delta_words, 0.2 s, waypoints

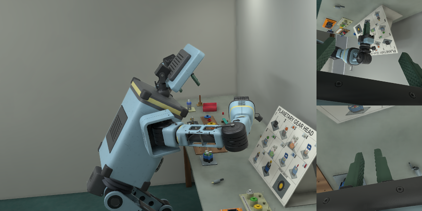R 353 717 1631, 0 100 1, 3 1 -100, 19. L 135 492 1965, 45 62 -65, 87 -12 49, 110. Base. Camera 1645, -2 29 96, 100 8 0

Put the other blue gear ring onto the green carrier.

R right 4 up 25 near 27 tipaway 0 L right 0 B500500500
